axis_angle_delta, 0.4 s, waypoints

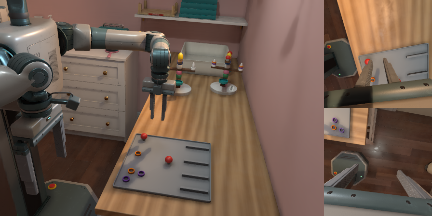R 343 -410 227, 0 0 -100, 0 -100 0, 128. L 539 105 120, 0 1 -100, 100 -4 0, 35. Base. Camera 685 -894 698, -11 88 -47, 99 16 5

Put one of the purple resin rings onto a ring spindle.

right position: 0.0 0.0 0.0
left position: -3.4 -15.7 -2.2; rotation: -0.03 0.13 0.99 1.0
base: 0.0 0.0 0.0
